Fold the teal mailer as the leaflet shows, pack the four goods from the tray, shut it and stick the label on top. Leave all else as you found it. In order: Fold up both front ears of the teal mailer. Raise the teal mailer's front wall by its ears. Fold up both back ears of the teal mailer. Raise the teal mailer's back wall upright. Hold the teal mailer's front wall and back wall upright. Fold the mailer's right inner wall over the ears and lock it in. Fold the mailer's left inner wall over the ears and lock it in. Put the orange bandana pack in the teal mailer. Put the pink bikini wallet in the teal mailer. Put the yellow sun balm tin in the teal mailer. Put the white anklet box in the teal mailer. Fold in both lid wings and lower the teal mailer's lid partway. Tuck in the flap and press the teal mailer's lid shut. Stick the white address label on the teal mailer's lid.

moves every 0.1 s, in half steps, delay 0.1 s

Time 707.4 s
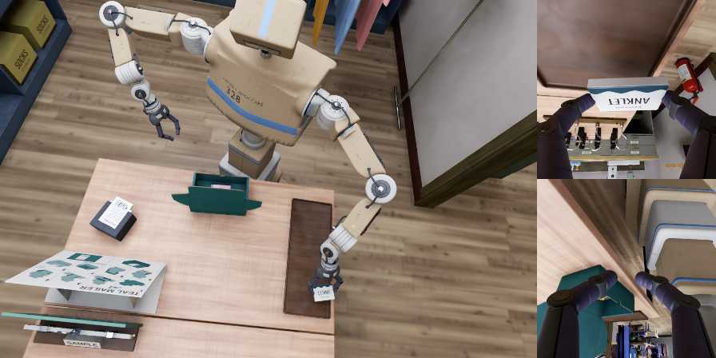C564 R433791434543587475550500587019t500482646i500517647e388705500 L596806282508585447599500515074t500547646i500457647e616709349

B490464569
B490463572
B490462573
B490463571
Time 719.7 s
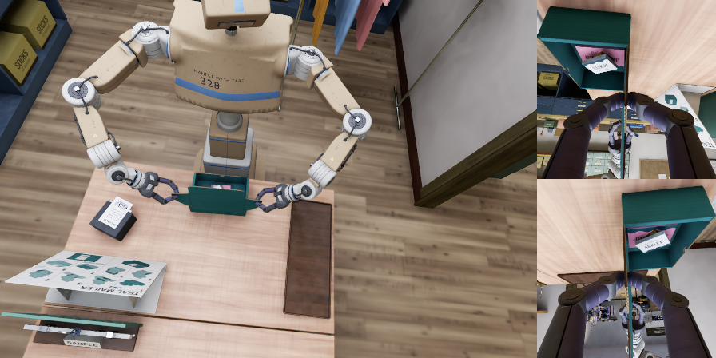C564 R447779361570571497516489598000t500493645i500506646e378709415 L526779358430571502508511401000t500507645i500493646e601703404

R506494521528544503500 L495496522529456495500e512498508
R509496524526546504500 L492496525525454494500
R516496527522550503500 L487496527523450495500
R522496528520552503500 L481496532518448496500
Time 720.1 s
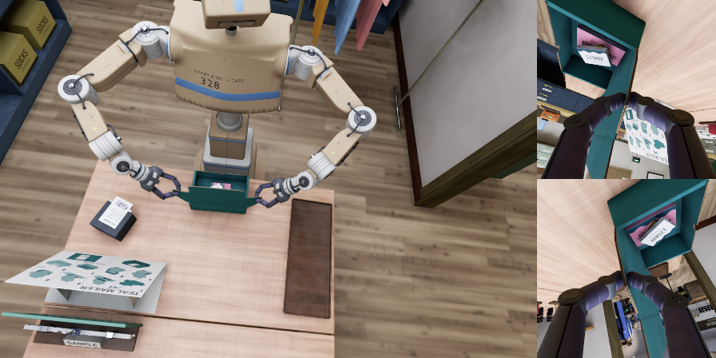C564 R447779365566575490547470583000t500492645i500506646e373711419 L525779362434575495541530414000t500507645i500493646e605703407

R526496530518552502500e493508508 L478498533518448496500
R527496526518550502500e499506502 L477500530520448498500
R530498523522548499500e512506489 L475500525522450499500
R532498519524548497500 L472500522523452499500
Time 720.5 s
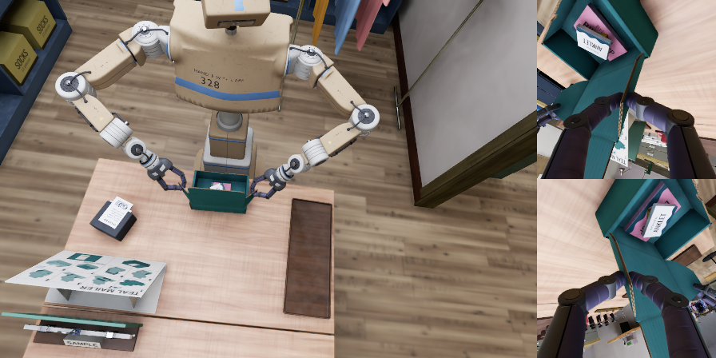C564 R451778370557579476575461553000t500493645i500506646e370713422 L522778368441578480571539441000t500506645i500493646e608704409

R533500515524548497500 L469502517525454500500
R534500513527548496500 L470502515527454503500
R530502512527544494500 L472504514527456503500
R527502509525538496500t500516492i500472483 L475504513524462504500t500484492i500529483
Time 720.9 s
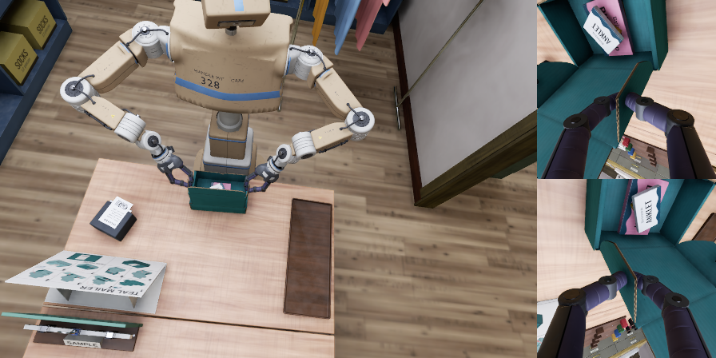C564 R457778373549582471587453515000t500493645i500507647e375714418 L516778371449582475586546478000t500506644i500492647e602705405

R516502508516522497500 L482502509516478503500
R509500505
hold
hold
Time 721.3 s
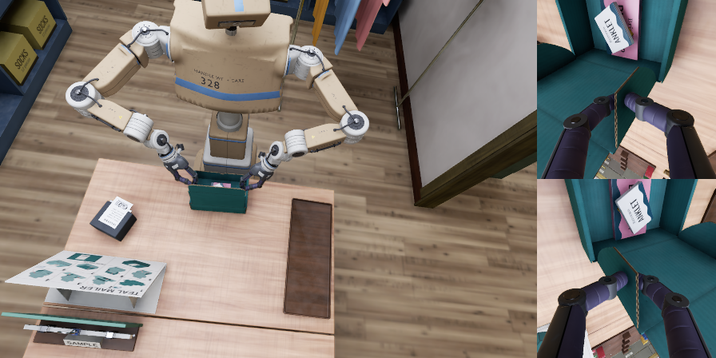C564 R461779374546584472587451493000t500494644i500507647e379714415 L513779372452584475587549499000t500505644i500492647e598705402

R502508520496498501500 L498510518496502501500t500486493i500530482e497504501
R503518535490496499500 L499518535489502501500
R503524541485496499500 L501524542487504500500
R502528539484496499500 L499528540485504501500
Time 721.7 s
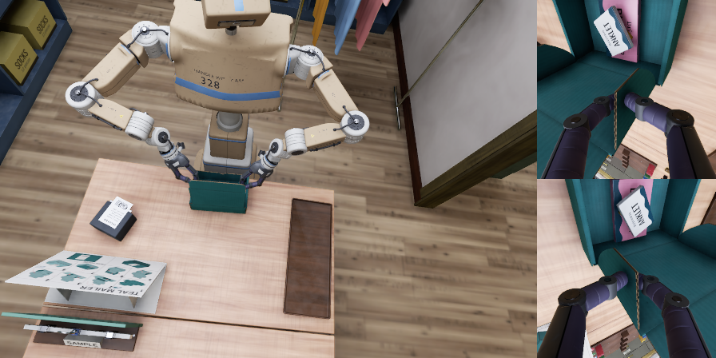C564 R461780377546583469587450496000t500494644i500507647e377716417 L513780375452583471587549497000t500505644i500492647e599706403

R503532537482496496500 L498534537482504504500
R503536535480498496500t500514493i500471482 L499538534479504506500
R503538530476496496500 L501538530477504505500
R503540528473494497500 L499540527475504504500
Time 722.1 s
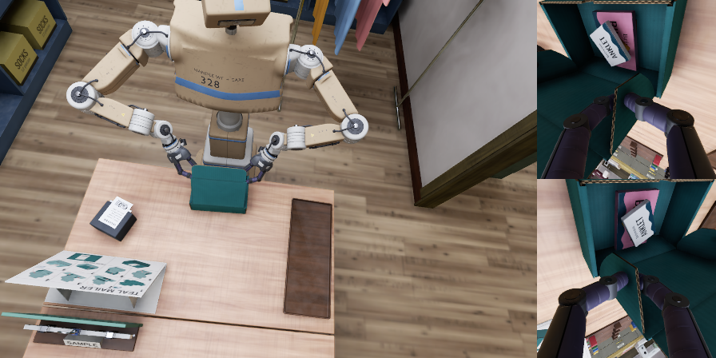C564 R461787384548577458586449504000t500494644i500508647e373725424 L513786383449577462585551488000t500505644i500492647e603716407

R500540525471494499500 L500540525472506503500
R497542522468492502500 L506542521468508500500
R494538517468490506500e495548559 L509540516467510497500t500487494i500530480
R492530512472490508500 L509532509470512496500
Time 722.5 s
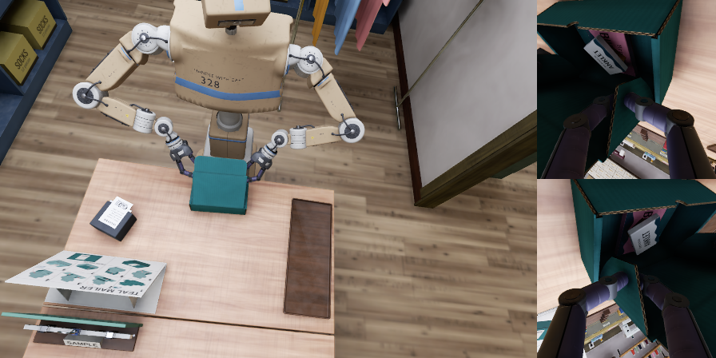C564 R461795389550567445585451519000t500494644i500508647e369738439 L513795387446567449584548476000t500505644i500492647e608732419

R494518506482492504500 L507520504480508496500
hold
hold
Rt500513494i500470481
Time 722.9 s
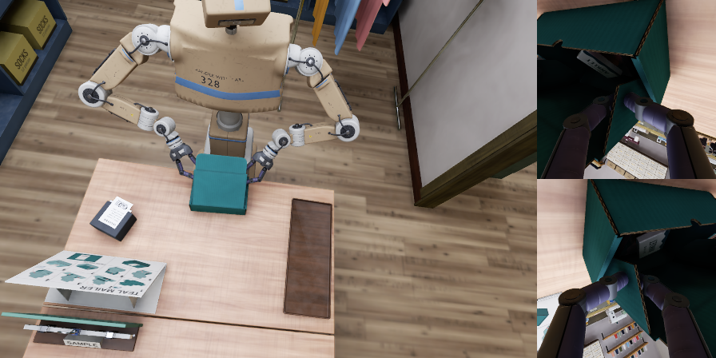C564 R460799390551561439586457529000t500494644i500508647e369742445 L514799388445561443584542465000t500505644i500492647e609739426

R501500503
Rt500509496i500478488
Rt500503499i500493497
Rt500499500i500501500 Lt500488495i500531480
Rt500497500i500503500
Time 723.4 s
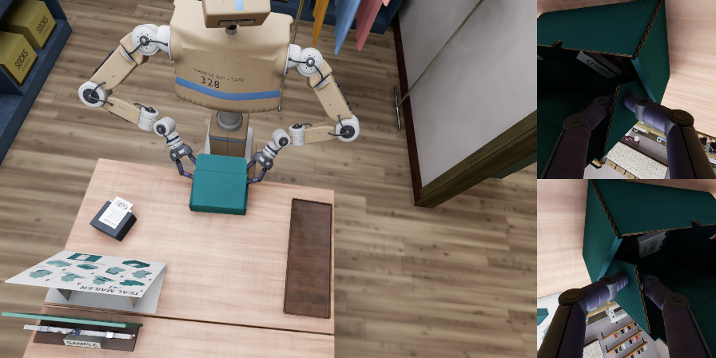C564 R460799390551561439586458529000t500494644i500509647e369743445 L514799388445561443584542465000t500505644i500492647e609739426

Rt500494500i500505499
Rt500486501i500511499
R502496507t500485501i500509499
R503492524t500486502i500505500
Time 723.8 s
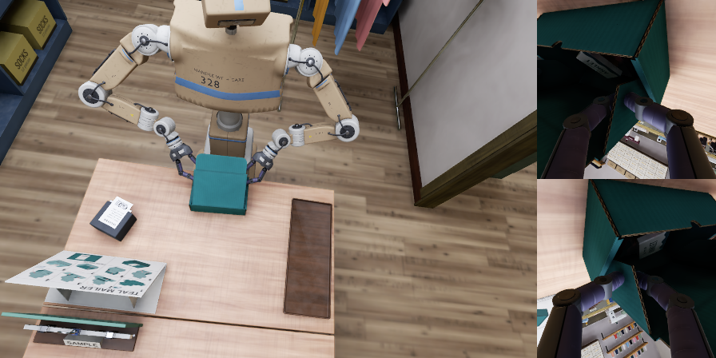C564 R460799390551561439586457529011t500487644i500514647e369742445 L514799388445561443584542465000t500505644i500492647e609739426

R498484544t500498501 Li500532479
R485474550t500503501
R472466547501502496500t500505500
R463460534507506485500
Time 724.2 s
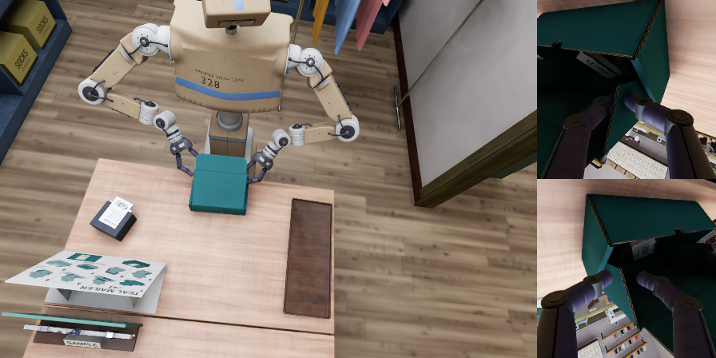C564 R459796398551561440586457529025t500478646i500519647e366742450 L514799388445561443584542465000t500505644i500492647e609740426

R461458521513510473500
R476464509522514461500
R491472501527516452500
R499476497527516450500
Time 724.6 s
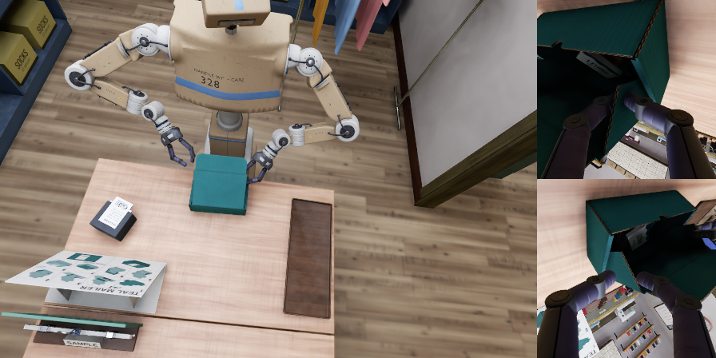C564 R452788403558557442577439517022t500480646i500519647e358732456 L514799388445561443584542465000t500505644i500492647e609739426

R499476496528518448500 Lt500489495i500532478
R501476498528518448500
R501476498528518448500
R501476498528518448500
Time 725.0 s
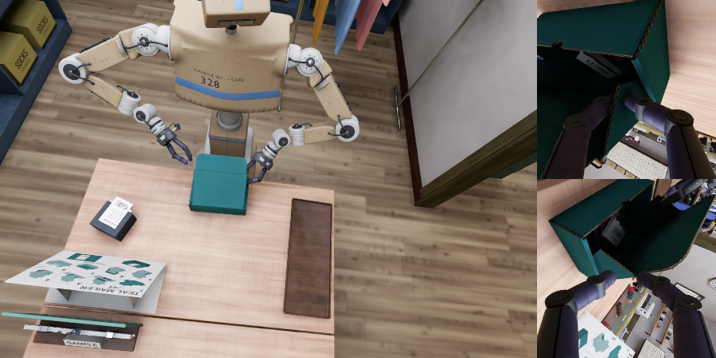C564 R452783402570544444549413493022t500480646i500519647e355728459 L514799388445561443584542465000t500505644i500492647e609739426

R501476498528518448500
R507478498527518450500e504512499
R518480497523516457500
R539486498513510475500
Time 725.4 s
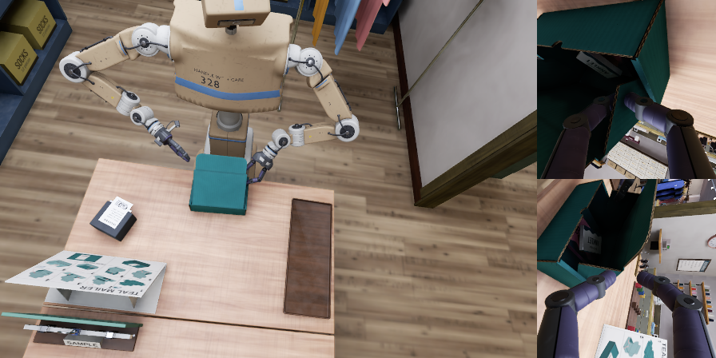C564 R453778401576528442511406469022t500480646i500519647e355729460 L514799388445561443584542465000t500505644i500492647e609740426

R559494501505504491500
R571496501501500498500 Lt500489496i500533477
R580496499
R585498499
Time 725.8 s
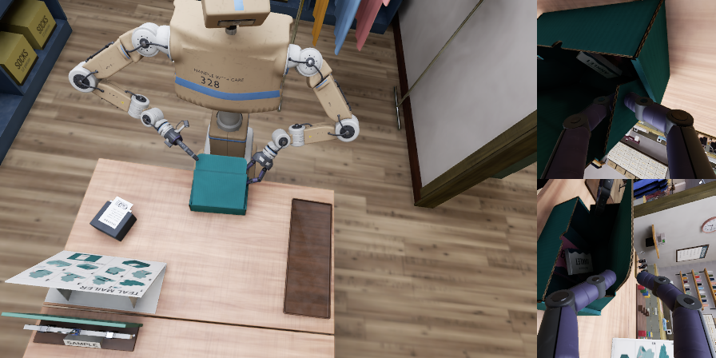C564 R464776400577523440498407463022t500480646i500519647e361738457 L514799388445561443584542465000t500505644i500492647e609740426

R582498500
R576498500e559548469
R561498499
R534496501
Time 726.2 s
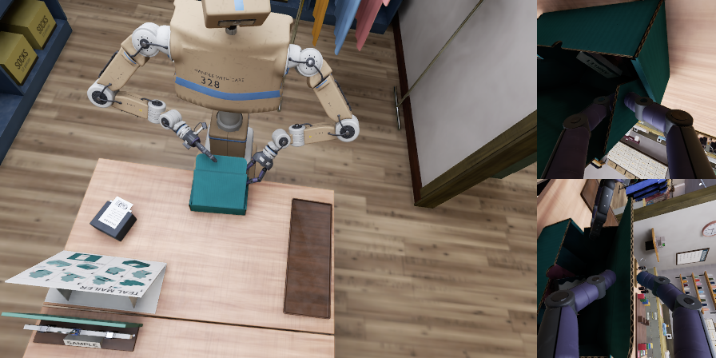C564 R482776400577522440498407463022t500480646i500519647e374751450 L514799388445561443584542465000t500505645i500492647e609740426

hold
hold
R499498504
Rt500503500i500497500 Lt500491496i500531479
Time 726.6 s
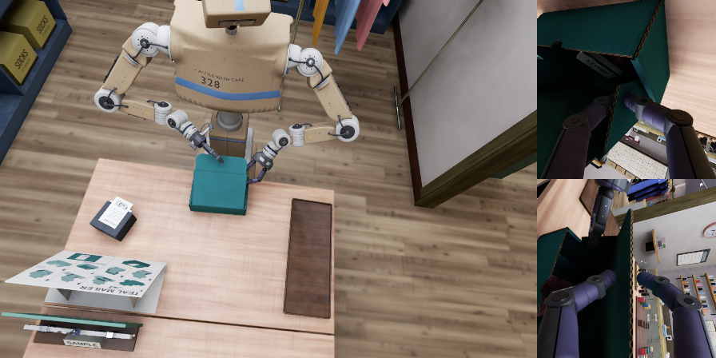C564 R486776399577523440499407463022t500480646i500519647e377753449 L514799388445561443584542465000t500505645i500492647e609740426

Rt500505500i500494500 Lt500496498i500515492
Rt500505500 Lt500501500i500499500
Rt500505500i500494500 L499500502499500502500t500503500i500498500
R499498502t500505500i500494500 Lt500505501i500496500
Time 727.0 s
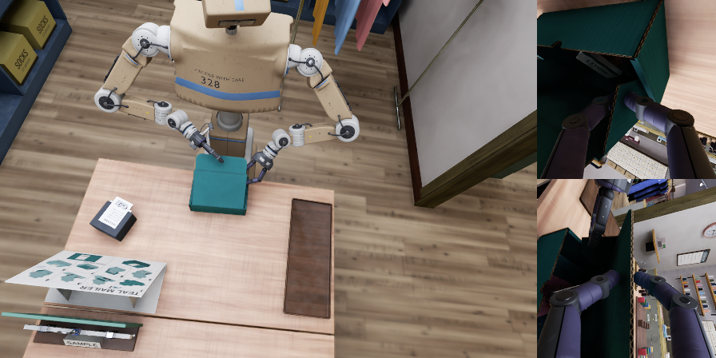C564 R486776399577523440499407463012t500485646i500514647e377753449 L514799388445561443584542465000t500506644i500489648e609740426

Rt500505500i500494500 Lt500513501i500490499
Rt500505500i500499499 Lt500514501
R499498502t500505500 L498492518t500513501i500494499
Ri500497499 L501486540501502498500t500504501
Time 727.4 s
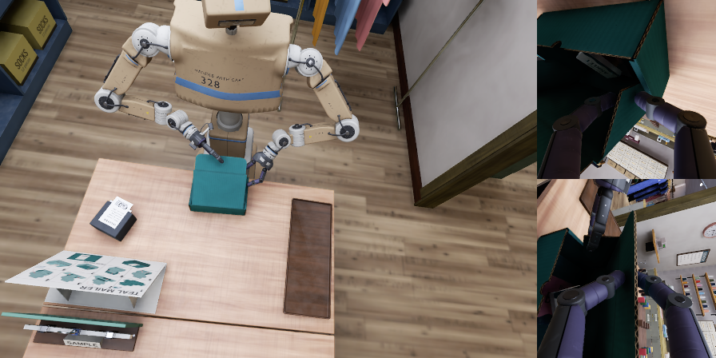C564 R486776399577523440499407463003t500491646i500511647e377753449 L514799389445560443583543465022t500519646i500481647e609740426

Rt500505497i500488496 L513476551504500499500t500499500e518494515
Rt500512493i500476489 L528464549511500499500t500497500e532468511
Rt500518488i500468481 L536454531512512496500
Ri500470482 L542448508508528488500
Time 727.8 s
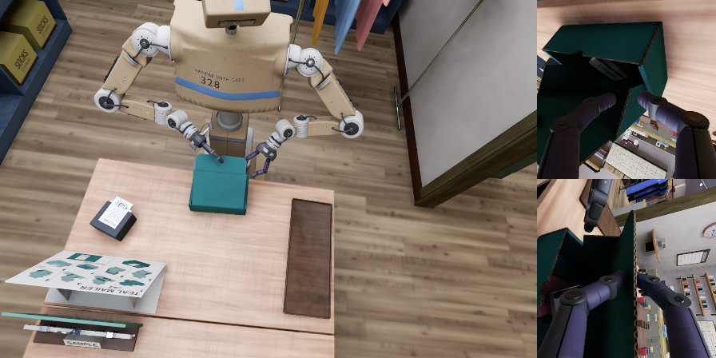C564 R486776399577523440499407463000t500494645i500508646e377753449 L518793399444564447583544465023t500520646i500480646e613738430

Rt500518489 L535458484497540482500i500501500
Rt500518490 L523470468489550477500
L513476460483556475500
L511476455480556477500
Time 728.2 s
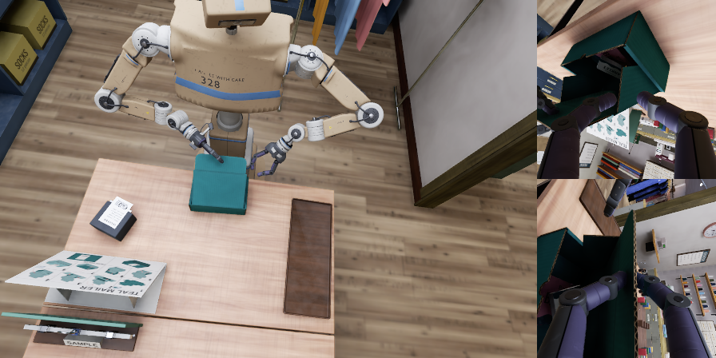C564 R486776399577523440499407463000t500494644i500508646e377753449 L524785394439570462573530439022t500520646i500481646e621717426

L508476456482554479500
L504478461483548482500
L501484477487532487500
L501490492
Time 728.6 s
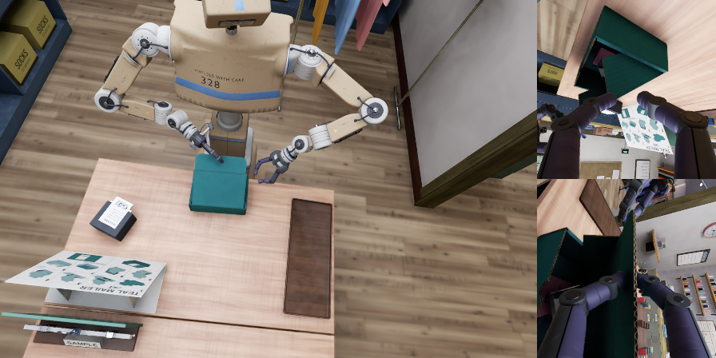C564 R486776399577523440499407463000t500494644i500508646e377753449 L526781386438574476547511413022t500520646i500481646e619707420

L500496500499502497500
hold
L497498501t500502500i500497500
R499498502487498500500 L493498483503504497500t500514500i500485500e482488477
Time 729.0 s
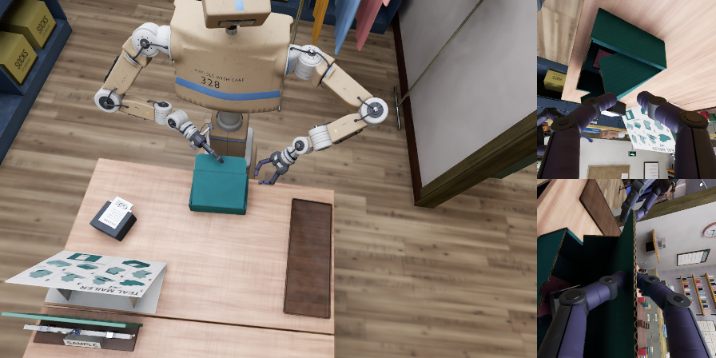C564 R486776399577523440499407463000t500494644i500508646e377753449 L526781385438575477545509411022t500520646i500481646e618706419

R497500501472498501500 L487498458505510491500t500526500i500474500e459476453
R497502501462496500500 L478500427509518486500t500525500i500474500
R497502501458494501500 L471502404513524481500i500483500
R497502501455494502500t500517491i500470482 L455506407518514483500
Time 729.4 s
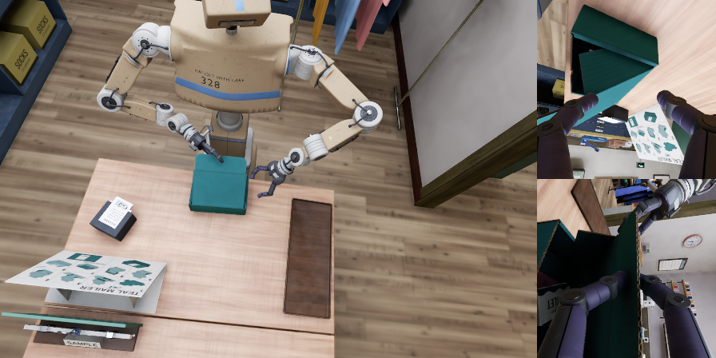C564 R486776399578510438500401483000t500494644i500508646e378755451 L523781373442581487537511408072t500545646i500457647e610702411

R497506503455496502500 L436510432523494489500
R500506506456496500500 L430516464523480495500
R500506506455494502500i500468480 L431520485523470501500
R500508506456494504500 L435520497520464503500
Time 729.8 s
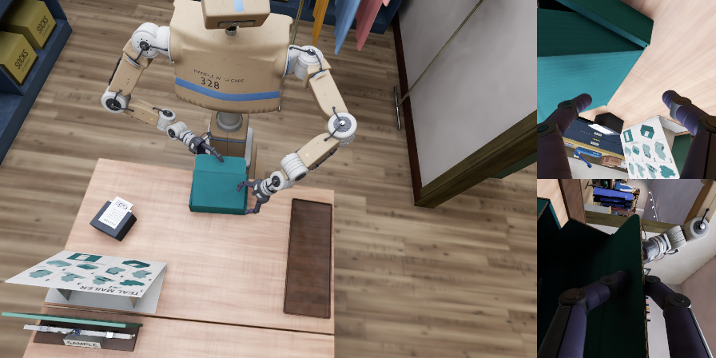C564 R486777399581491442500401516000t500494644i500509647e381758453 L510785361448585499542525413079t500549646i500453647e587702397

R501510504454494504500e524508485 L435520499520464503500
R501512504454494504500 L433520499522464503500
R501514504456492504500 L433522499522464503500
R501514504458494505500 L432522501522464503500
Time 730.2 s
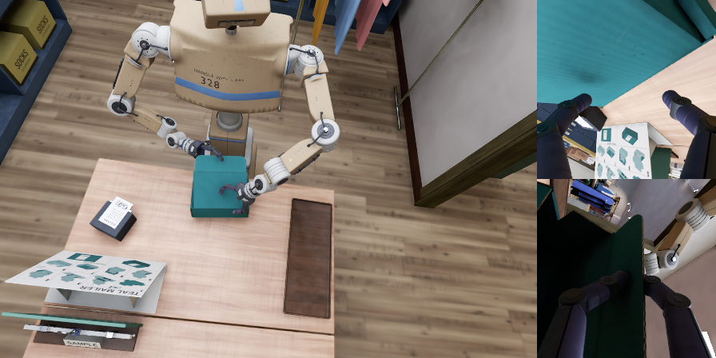C564 R486780401584475451501412547000t500494645i500509647e386760451 L495790360446584499563540433080t500549646i500453647e574709394

R501516503460496506500 L434522503520466504500
R500516500465498503500 L449524508514476503500
R503516499470500503500 L463530515508486503500t500498500
R503516499478500501500t500516492i500466478 L477532520
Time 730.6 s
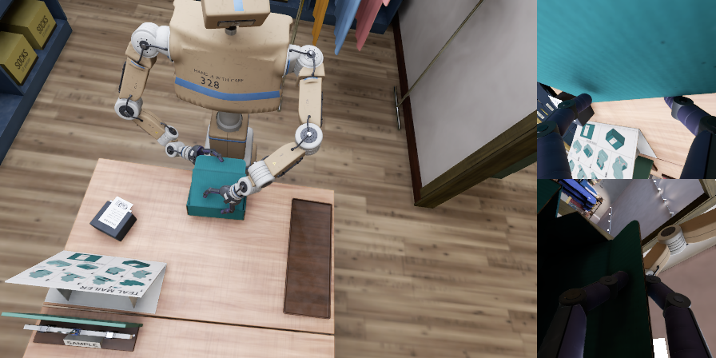C564 R486783401586465462502428569000t500495644i500510647e392763450 L482796360445583499574548453082t500551646i500453647e562715394

R503514499489502501500 L485528520t500497500
R503514497500504500500 L492518516500500500500t500497500
R501514496509504497500
R501514496521504494500 Lt500496500
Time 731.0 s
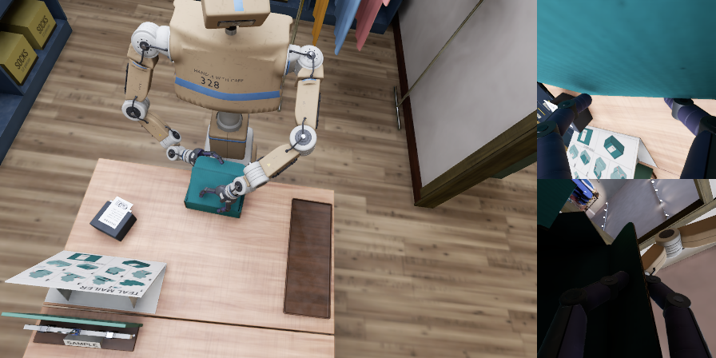C564 R486787400585463462503432573000t500495644i500510647e398766451 L479801363445583499575549455081t500550646i500453647e558720395

R502514494529506495500 L503496505
R502512494535508495500 Lt500495500
R502510494540510494500
R502508494542510493500 Lt500494500
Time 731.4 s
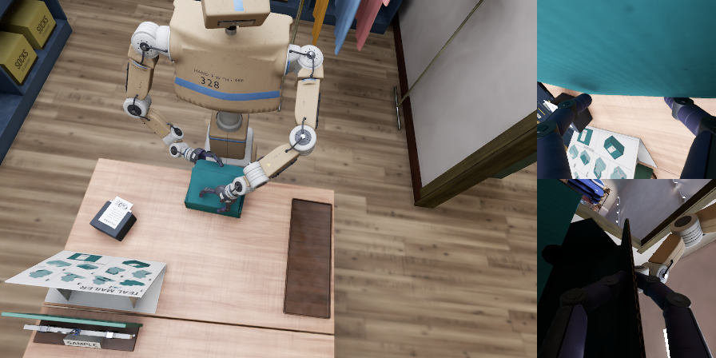C564 R486790399581468450502417556000t500496644i500509647e399767455 L479801363444583499575549455082t500551646i500453647e558720395

R502508494542508495500
R502506494528506497500
R501502496513504498500 Lt500493500
hold
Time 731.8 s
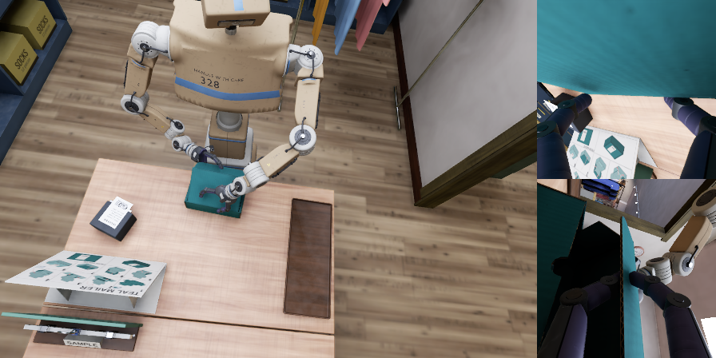C564 R486791398577477440500407536000t500495645i500509646e396767459 L479801363444583499575549455081t500550646i500453647e558720395

hold
R503506499522506499500t500510495i500477488e492498499 L502496507500502500500t500493500
R501512503541514497500t500502499i500494498 L502496507501504498500
R501516504549518497500t500499500i500501500 L502496507499506497500
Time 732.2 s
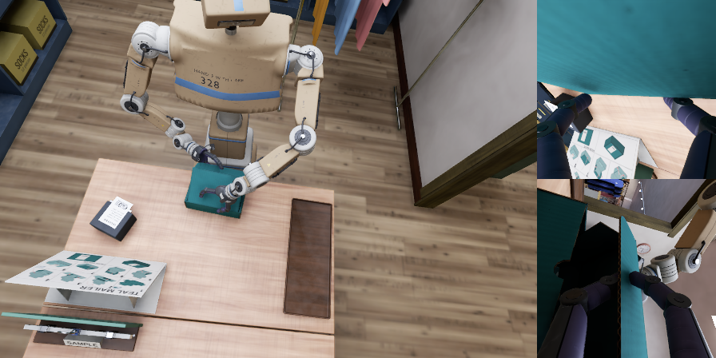C564 R486792398575483436500404526000t500494645i500510647e395767460 L479801363444583499574549454081t500550646i500453647e558720395

R499516504554518495500t500497499i500501499 L501496509499506497500t500493501
R500512506557512494500t500494499i500502498 L503496509501504498500
R500510506559506494500t500480499i500511497 L504496508501506498500t500493500
R501508504559502492500t500475499i500513497 L502496507499506497500
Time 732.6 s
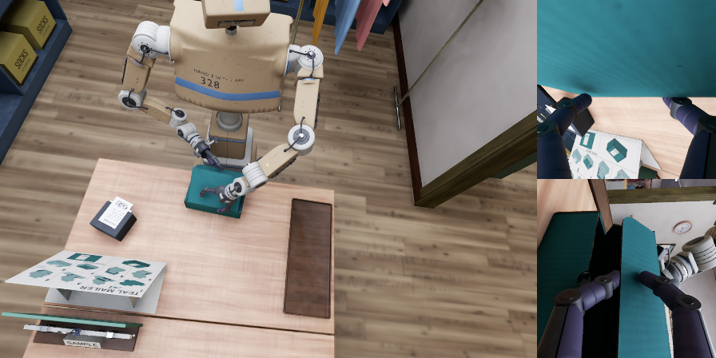C564 R486796399568507427497401488019t500487645i500523648e392767465 L479802363446584501573548451080t500549647i500453647e557720395

R501506504560500491500i500511497e472482476 L502496507499506496500
R499500504558500490500t500493500i500507498 L502496507499506496500
R499496502556500491500t500502501 L502496507499506497500
R499492502553500492500i500501500 L504496508
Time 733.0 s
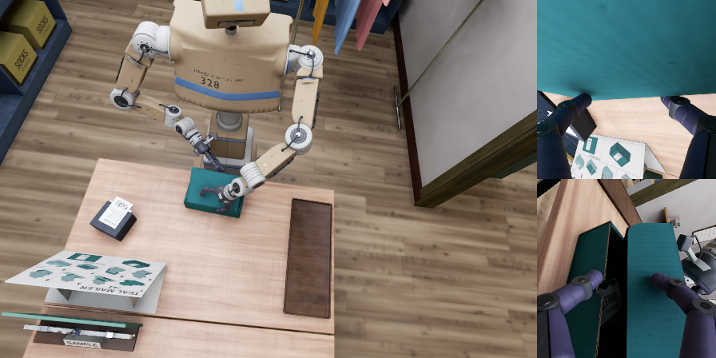C564 R486797400569532435490415448053t500466645i500535645e386763462 L479802363448585502572546448078t500547646i500452647e555719395

R499494502549500493500i500499501 L506496508499506497500t500496500
R499510504531500496500i500498502 L506498508496508494500t500497500
R500526506513500500500i500498502 L503500509490508492500
R501532509i500499502 L504502512487510489500
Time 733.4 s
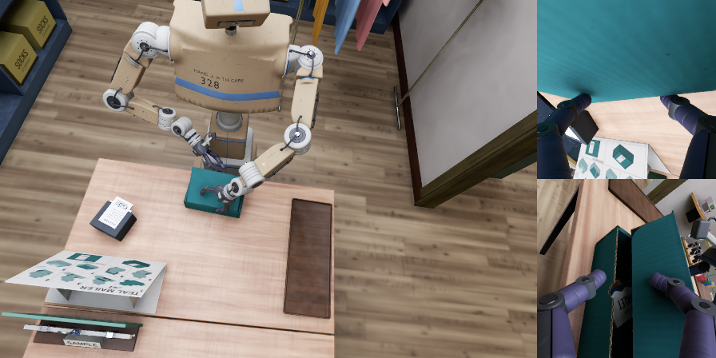C564 R486798401571544445487432428047t500469646i500532645e382760456 L479802364450586502571543444078t500546646i500452647e554718394

R501534509i500500502 L504504514487510489500t500498500i500499500
R502534507e507504498 L504506514487510489500
R503530505e508504496 L504506512489508490500t500499499e490488499
R502516501i500505501e506502496
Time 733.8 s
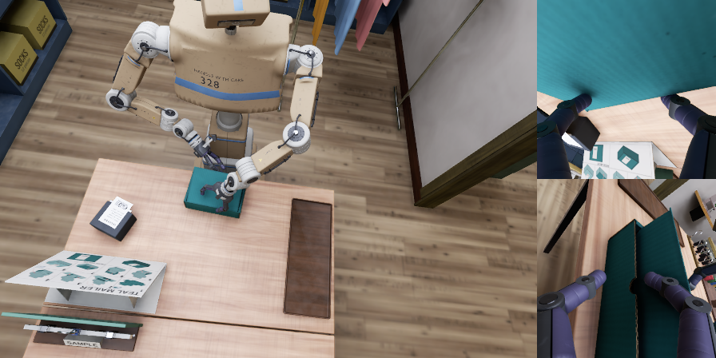C564 R487806404571545445487432428042t500469646i500527646e384761458 L479803365455589497570533436078t500547646i500453647e553717394

R503506499i500507501e503500492 Li500499500
Ri500508501 L506502508499502497500t500499500
Ri500509501 Li500498500
hold
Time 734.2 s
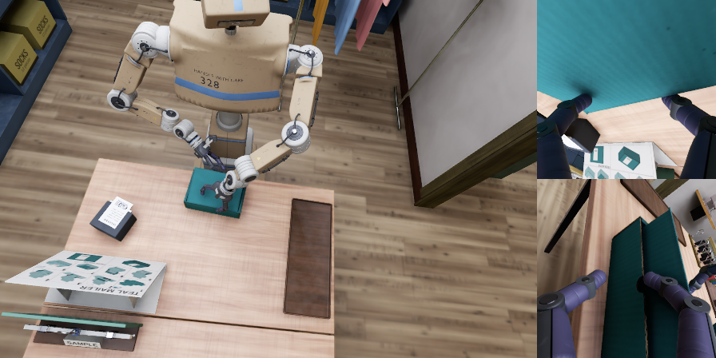C564 R487807404571545445487432428041t500469646i500527646e385762458 L478803365456590495570531435078t500548646i500453646e552715394

R499498496i500510501
R497498497 L506502508497500495500i500497500
R494496500504498501500i500511501 L504504508494498492500
R495482509509500503500 L504504508494498492500t500499500
R499464516516506503500i500511501 L503506509494502492500i500498501
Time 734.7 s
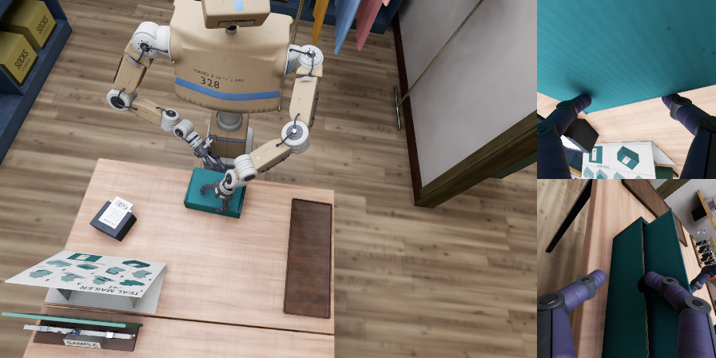C564 R486808405571546446488433427043t500469646i500528647e384761458 L479803365458590493571528436080t500548646i500452646e551715394

R503450509525510506500i500510501 L503508509494504492500
R503450497530510510500i500505500 L503508509494502494500
R497468476518508508500i500499500 L504508508496502494500i500500502
R494494462i500499500 Lt500500501
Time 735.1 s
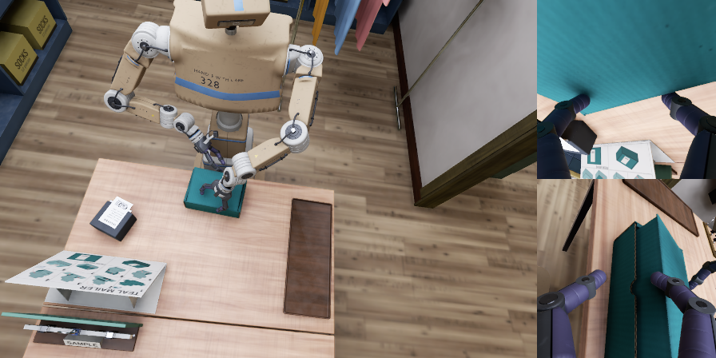C564 R486799406565558451487445418049t500469646i500535647e383760454 L478803365460591491572525435080t500548646i500451646e551714394

R493514464
R492524474502502501500i500512502
R492528485i500518504 Lt500499500
R492532491i500521505e504500495 Lt500495500i500503500
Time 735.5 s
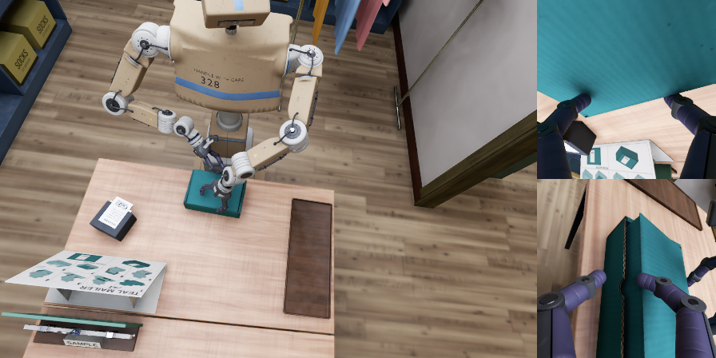C564 R486800401565559452486447416033t500469646i500518643e384758449 L478803365461592490572523435083t500551646i500452647e550714394

R494536492i500523505 Lt500491500i500510500
R492540491i500523505 Lt500485499i500517498
R493542489i500523505 Lt500482499i500519498
R503522499i500513503 Lt500501500i500492500
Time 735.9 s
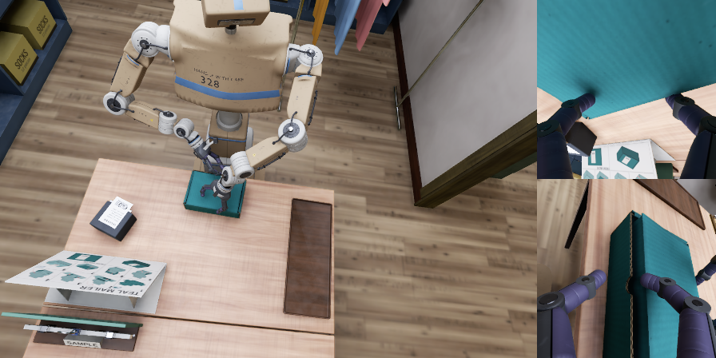C564 R485806401564559451486446417043t500469646i500529645e384759450 L478804365462592490571522434072t500548646i500460647e549715394

R504508508i500494500 Li500486500
Ri500488499 Lt500510500i500483500
Ri500485498 Lt500503500i500494500
Ri500487498 Li500499500
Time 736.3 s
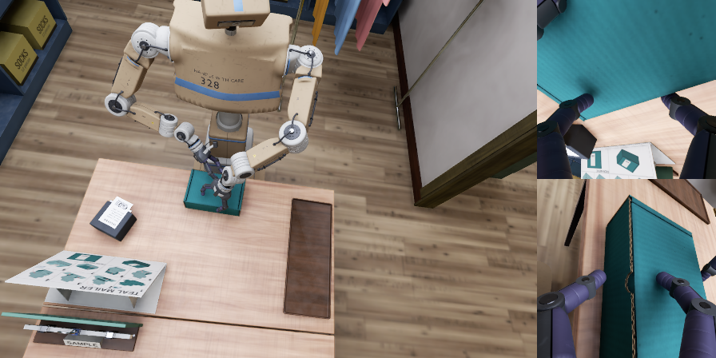C564 R485809400564560451486447416055t500469646i500540648e385760450 L479804366462592490572523434079t500548646i500453647e550715394

R501500503i500488498
Ri500490498
Ri500490498 Li500501500
Ri500489498 L503496503
hold
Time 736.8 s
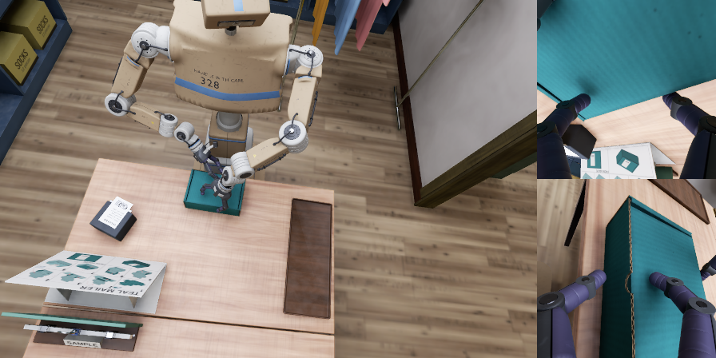C564 R485809400564560451486447417048t500469646i500533647e385760450 L479804366462592490572523434081t500549646i500451647e550715394

L504498501
Ri500489498
hold
R501492504t500511500i500498500 L502486501t500502500i500498500
R500476506t500505499i500492499 L501468496
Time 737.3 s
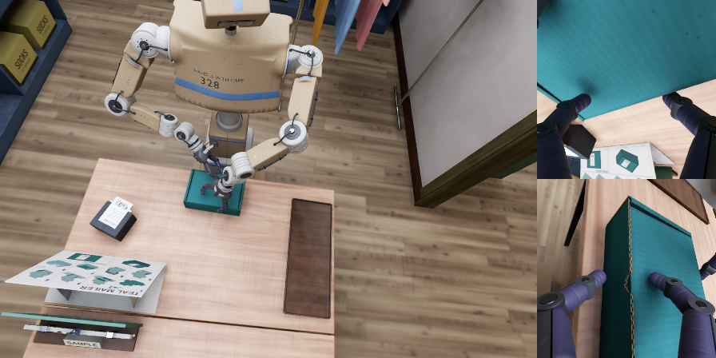C564 R485809400564559451486447417047t500469646i500532646e385760450 L479804366462592490572522434081t500549646i500452647e550715394

R485458506t500506499i500491499 L508462494496508501500
R459450509t500505499i500489498 L520474498489524501500
R434450509497500501500t500503501i500498501 L529480501483538501500
R418458504495502503500t500502501i500498501 L535482503479546499500
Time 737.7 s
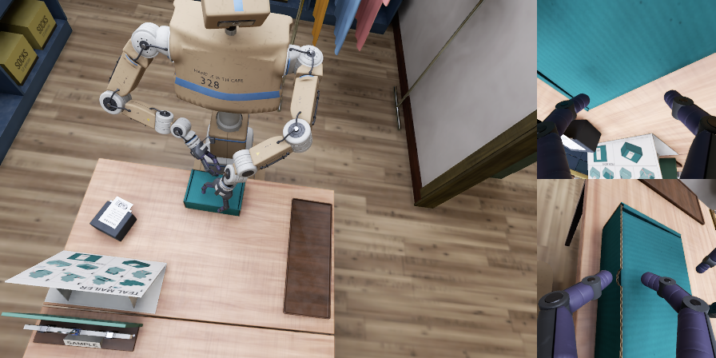C564 R481801401564560451486447416029t500477645i500522645e380756451 L481798364461592490566520428084t500551646i500450647e553710393

R408468492490508505500t500504499i500493499 L540482501479550499500
R397482480485512506500t500514495i500479493e438442534 L540480501479552499500
R394492471482514509500t500503499i500496499 L542480501478550501500
R393494468482514509500t500495502i500506502 L542482501478550501500
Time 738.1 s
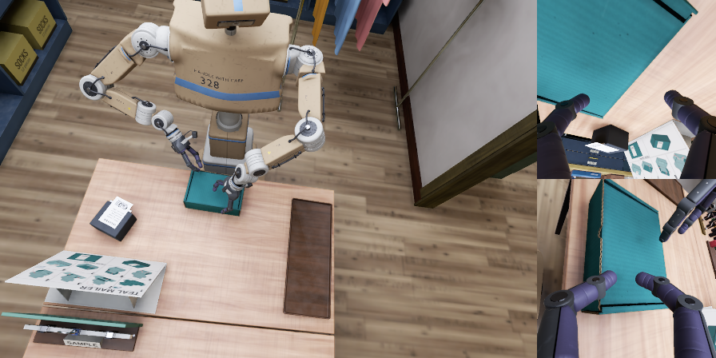C564 R460795399559559444484441421013t500484644i500514644e365744457 L488795364458590490535506407084t500551646i500450647e562705392

R394494469480514508500i500511504 L537482502479548499500
R393494468480514510500 L534484501481542500500e523474499
R392494470482514511500 L523488501487530500500
R392494470482516509500 L512494502
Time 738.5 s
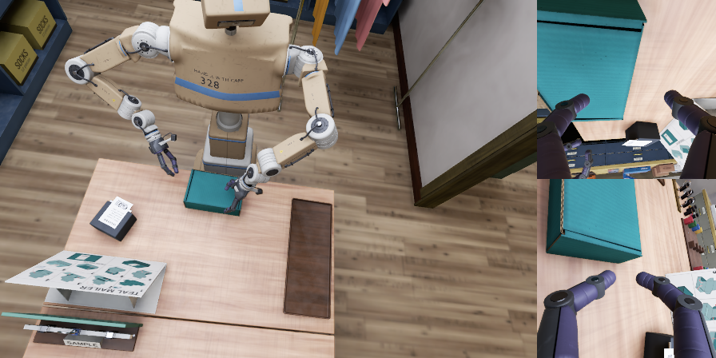C564 R436794391549554431481430432023t500480646i500519646e356732465 L496791364454589492501491400084t500551646i500450647e571700392

R391494468480516508500
R393494468480514510500
R394494469482514511500
R396494470482516509500
